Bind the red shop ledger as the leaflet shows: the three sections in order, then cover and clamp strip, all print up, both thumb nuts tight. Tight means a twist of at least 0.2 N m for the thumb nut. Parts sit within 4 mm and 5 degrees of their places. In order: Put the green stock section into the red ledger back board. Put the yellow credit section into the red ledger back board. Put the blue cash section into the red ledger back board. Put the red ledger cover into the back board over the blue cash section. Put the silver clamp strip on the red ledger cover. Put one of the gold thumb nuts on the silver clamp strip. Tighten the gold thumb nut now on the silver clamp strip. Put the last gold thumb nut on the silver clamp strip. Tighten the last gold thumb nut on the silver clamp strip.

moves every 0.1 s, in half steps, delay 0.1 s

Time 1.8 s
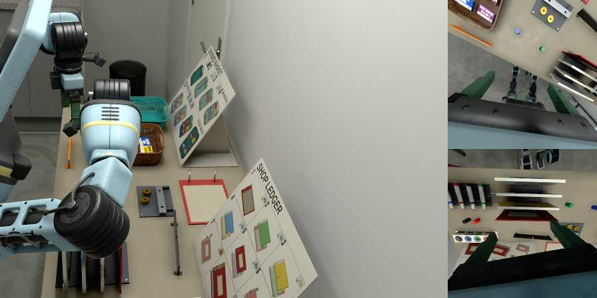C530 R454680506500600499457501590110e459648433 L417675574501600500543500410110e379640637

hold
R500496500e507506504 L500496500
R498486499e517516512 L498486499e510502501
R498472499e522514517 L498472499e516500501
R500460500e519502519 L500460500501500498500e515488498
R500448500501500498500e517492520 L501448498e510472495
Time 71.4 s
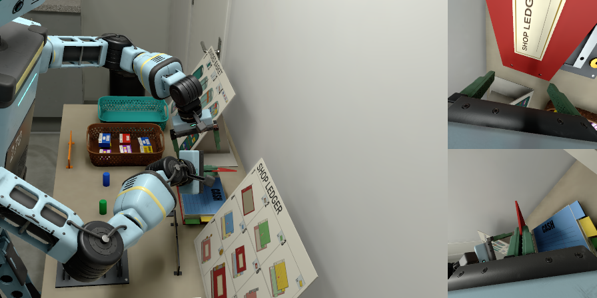C530 R515705571559536572509586450003e453688459 L504714609524596513405526483110e433658652

R499510502
R500512500
R501512498
R500510500
R500506500
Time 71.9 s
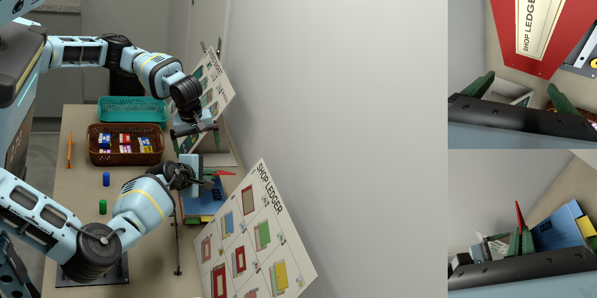C530 R514708571559535572509587451003e452689460 L504714609524596513405526483110e433658652

hold
hold
R500500500500500500540
R500500500500500500540
R500500500500500500540
R500500500500500500540
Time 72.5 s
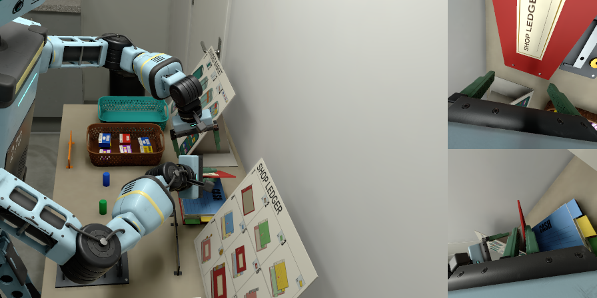C530 R514708571559535573509587451028e452690460 L504714609524596513405526483110e433658652

R500500500500500500540
R500500500500500500540
R500500500500500500540
R500500500500500500532
hold
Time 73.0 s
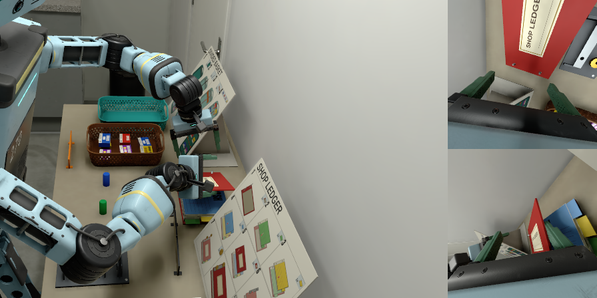C530 R515708571559535573509587451107e452690460 L504714609524596513405526483110e433658652

hold
R500502500496500499500
R500512500484502497500
R500524500472502495500
R500528500468502496500
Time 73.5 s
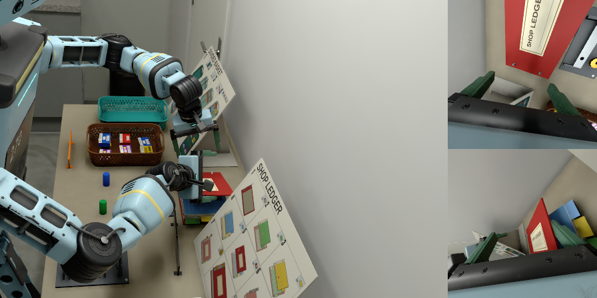C530 R515710571560540569510582444110e454687462 L504714609524596513405526483110e433658652

R500530500466502496500
R500530500466500496500
R500530500466500496500
R500532500466500496500
R500530500468500494500
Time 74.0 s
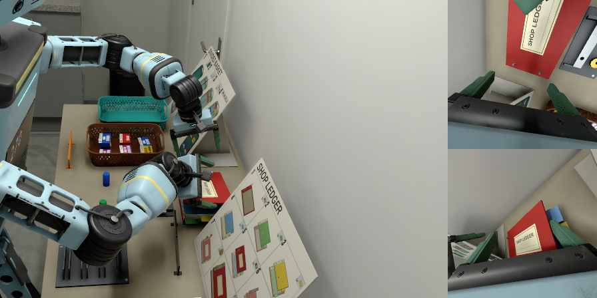C530 R515718571563556553513560421110e457681469 L504714609524596513405526483110e433658652

R501520490480500496500
R502506480494500500460
R498476479499500502460
R492442485500500500460 L494500492499500502460
R481416488498500499460 L463504457495500511460
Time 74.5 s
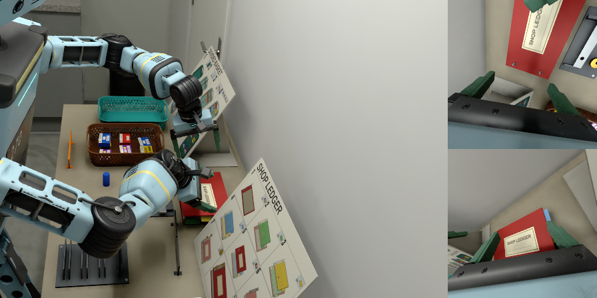C530 R514716567564561546514550414076e459677467 L503714608523596513405526483109e433658652

R467408484496500499460 L429508417490500520460
R445420468496500499460 L416516400489500522460
R426446450496500501460 L417526405489500522460
R413472442497500501467 L430532422490498520468e514522475
R408488438 L446530437491498516500e513518477
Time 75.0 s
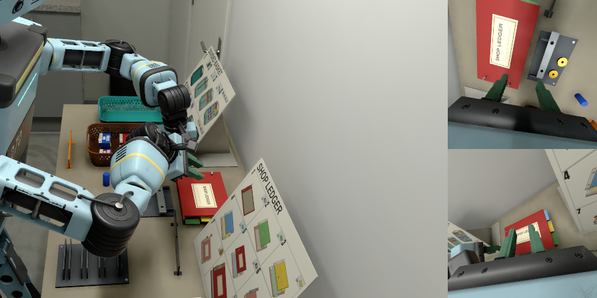C530 R500699558565562544515547413011e461671455 L485718586507600504402508482044e437663646

R408500438 L465522458495500511500
R407504435 L479516474496500505500
R412502439 L491506489
R421502446 L497502497499500502500
R441504461
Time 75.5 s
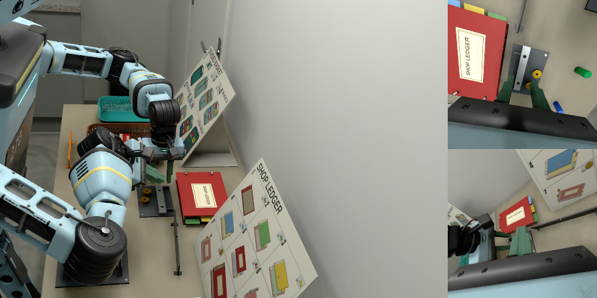C530 R476698541565562544515547413000e456674441 L478723578501600500402501481034e438665644

R465504477
R483504488
hold
hold
hold
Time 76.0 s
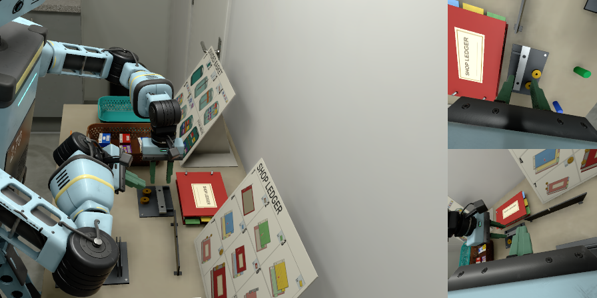C530 R469698536564562544514547413000e455675439 L478723578500600500402500481034e438665644

L504532501
L508562500
L506568500
L504554499
L502536501
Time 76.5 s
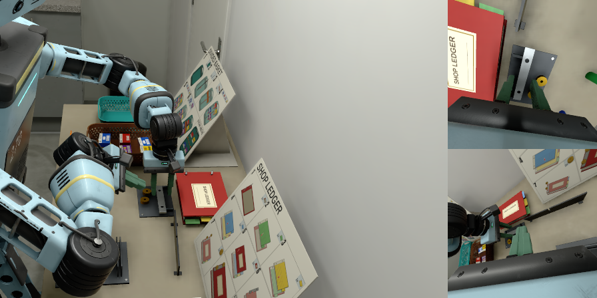C530 R469698536564563544514547413000e455675439 L480736578500600500402500481034e437671642

L500522500
L500512500
hold
hold
L500498500500500500466
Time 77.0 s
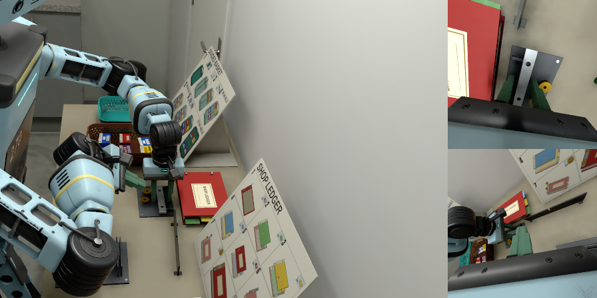C530 R469698536564562544514547413000e455675439 L480739578500600500402500481034e437673641

hold
hold
hold
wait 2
L500476500
L505450504500508500500
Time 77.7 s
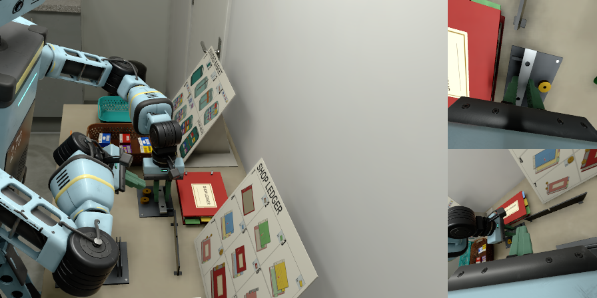C530 R469698536564562544514547413000e455675439 L480738578500600500402500481019e437672642

L522440517500536500500
L541444530500566500500
L553454538500584500500e510456507
L558466543501590498500e509462505
L558482543501592498500e506476500
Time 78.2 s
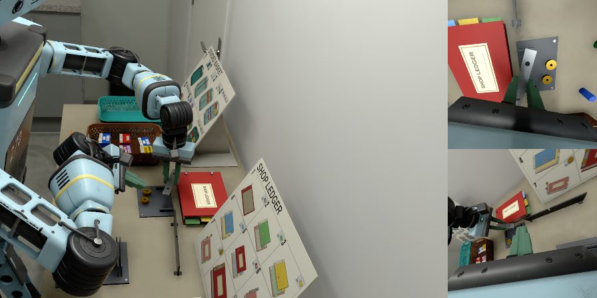C530 R469698536564562544514547413000e455675439 L490723586500600500408500539019e439662644

L555496540501590498500e508486496
L551506537500586500500e509490492
L551510537500584500500e510494488
L545508531499572497500e508496488
L534510525501556498500
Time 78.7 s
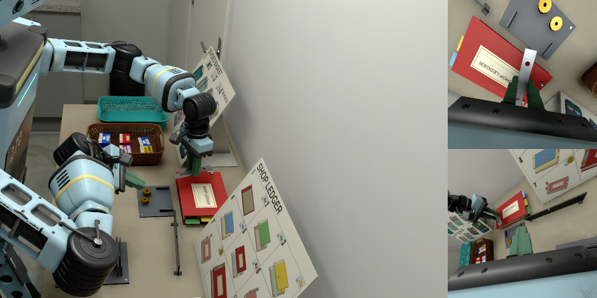C530 R469698536564562544514547413000e455675439 L503724596500600500457500590019e442659641

R500500500 L522508517501538498500
L512506510500524500500
L507502504500512500500
hold
L500500500
